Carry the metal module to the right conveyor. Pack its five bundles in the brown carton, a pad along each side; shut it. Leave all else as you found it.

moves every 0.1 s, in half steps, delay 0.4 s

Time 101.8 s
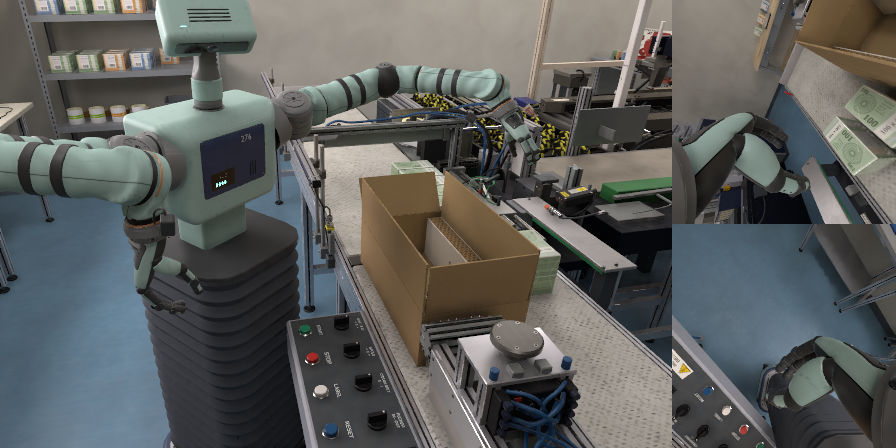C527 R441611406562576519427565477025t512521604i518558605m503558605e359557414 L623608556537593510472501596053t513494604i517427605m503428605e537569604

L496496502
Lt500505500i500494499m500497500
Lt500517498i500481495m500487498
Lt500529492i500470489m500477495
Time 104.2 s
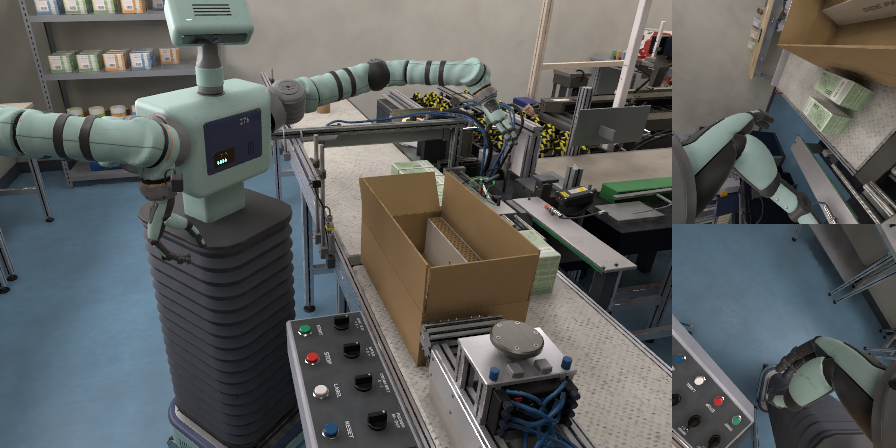C527 R434611446562576519427565478025t512521604i518558605m503558605e352557455 L619608597537593508479500598080t513531589i518390589m503389591e532570641

B457539499
B461535499
B466531500
B473525500
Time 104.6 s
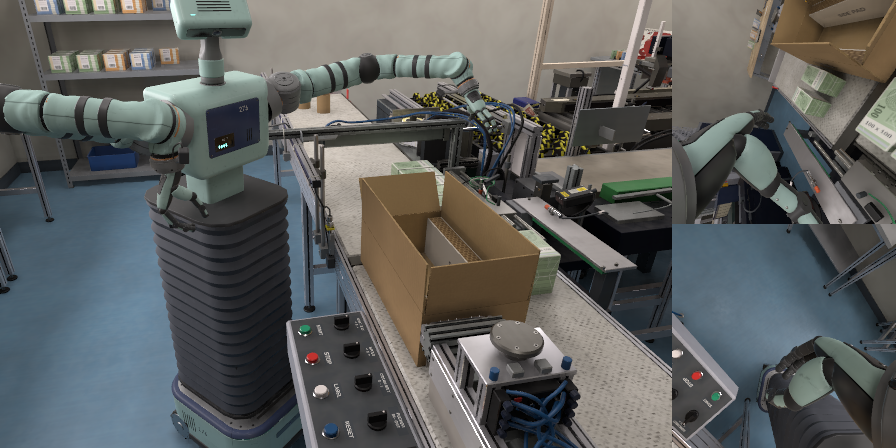C527 R429611476562576519427565477025t512521604i518558605m503558605e347557484 L614608627537593508479500598080t513531589i518390589m503389591e527570670

B479519500
B486513500
B493507500
hold
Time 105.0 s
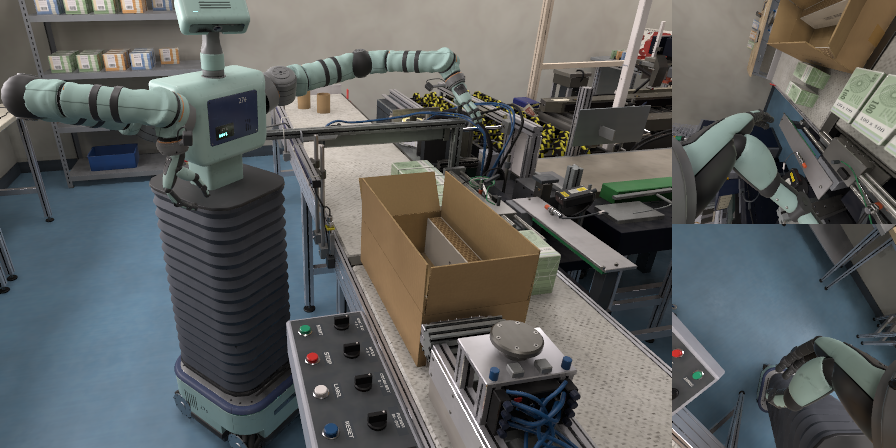C527 R425611499562576519427565477025t512521604i518558605m503558605e343557507 L610608650537593508479500598080t513531589i518390589m503389591e523570693

hold
hold
hold
hold
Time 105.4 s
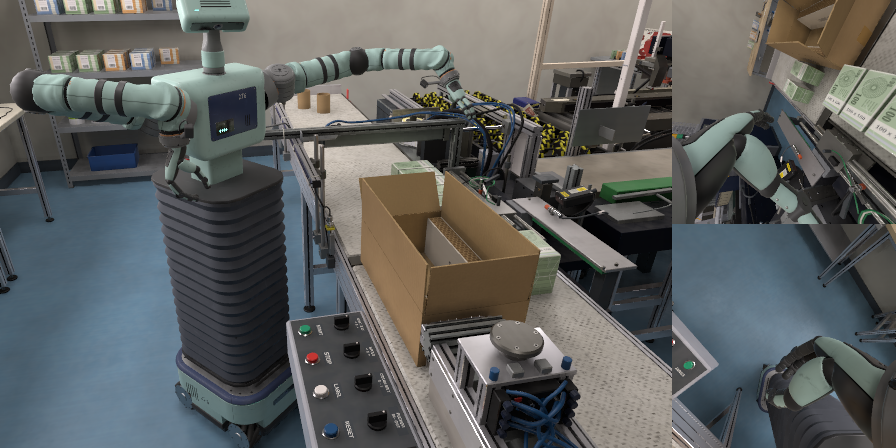C527 R423610509562576519427565477025t512521604i518558605m503558605e341557516 L608608659537593508479500598080t513531589i518390589m503389591e522570702

hold
hold
hold
hold
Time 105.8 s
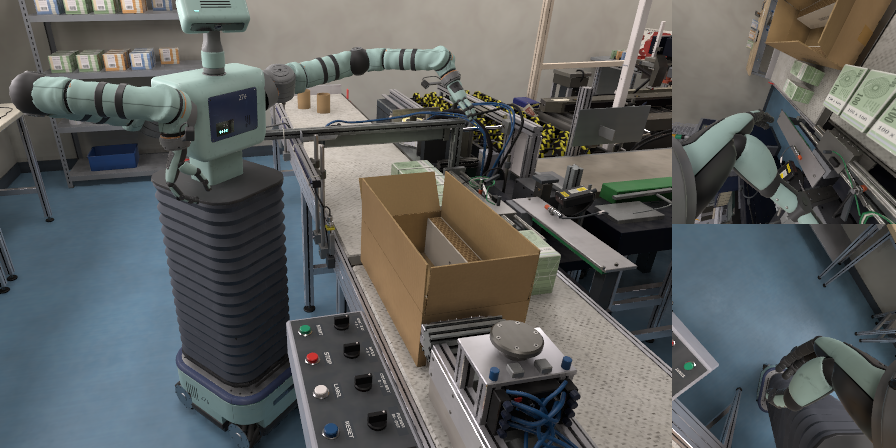C527 R424611507562576519427565478025t512521604i518558605m503558605e342557516 L609608657537593508479499598080t513531589i518390589m503389591e522570702

L498500499
L497524500
L498552503
L499578504
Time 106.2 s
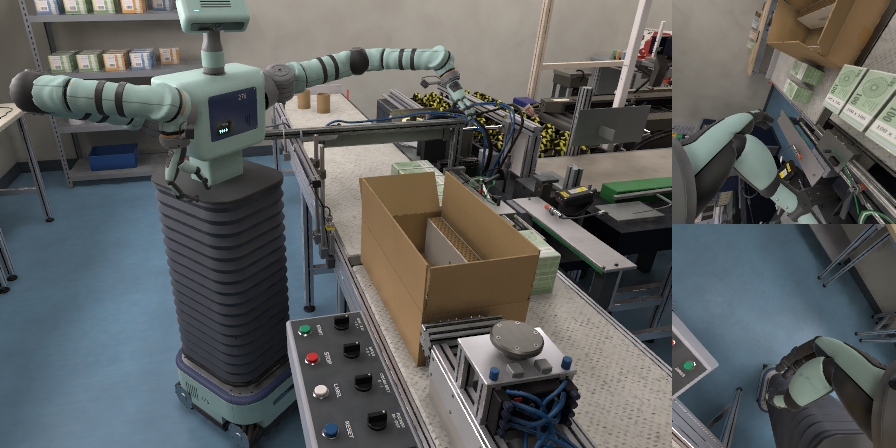C527 R424611508562576519427565478025t512521604i518558605m503558605e342557516 L609608658537593508479500598080t513531589i518390589m503389591e522570702

L499596502
L500600500
L500600500
L498600499e507546485
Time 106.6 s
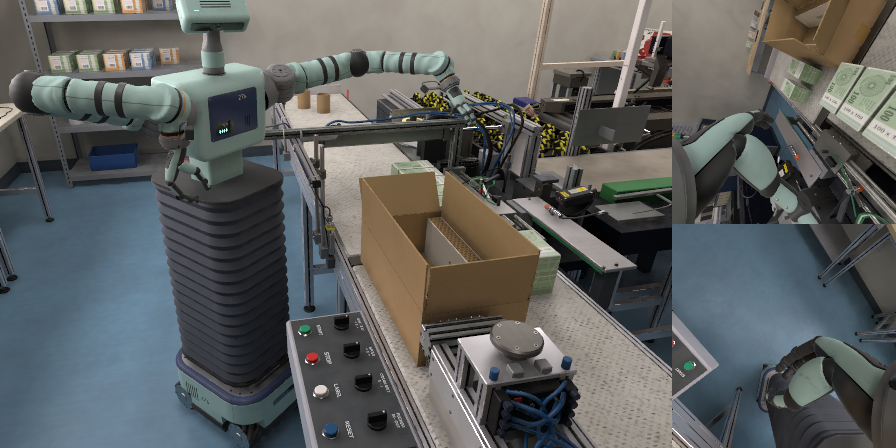C527 R424611507562576519427565478025t512521604i518558605m503558605e341557516 L609614658537593508479500598080t513531589i518390589m503389591e522573702

L498598499
L499588502
L499578502
L497568500500502500500
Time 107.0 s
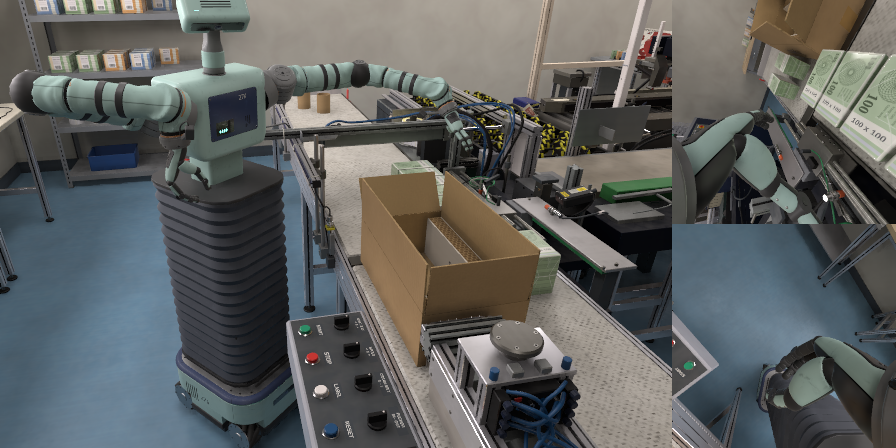C527 R424611508562576519427565478025t512521604i518558605m503558605e341557516 L609637658537593508479500598080t513531589i518390589m503389591e523583701

L493560500
L486548499
L480530497
L474514495
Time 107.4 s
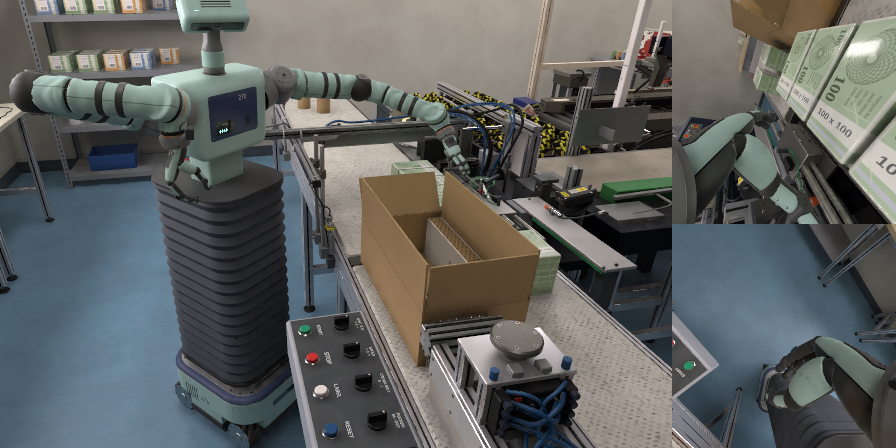C527 R424611508562576519427565478025t512521604i518558605m503558605e341557516 L610658658537593508479500598080t513531589i518390589m503389591e524594697

L466502494
L458498493499500504500
L453498492497500510500i504501502
L450498489495502516500t503501500
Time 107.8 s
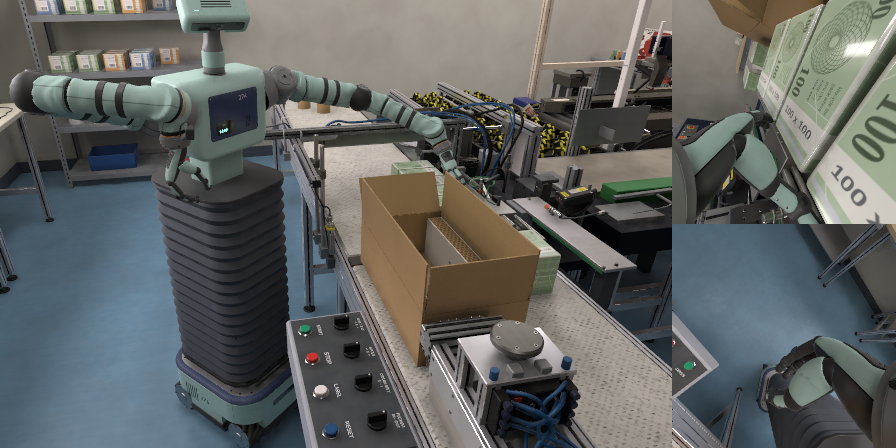C527 R424611508562576519427565478025t512521604i518558605m503558605e341557516 L607669657537593508480500598080t513531589i517390589m503389591e524601695

L446498489494502521500i505501502
L445498490492502524500t504501499i506501501
L445498490491502525500
L445496490491502525500t504501499i505500500e491504515
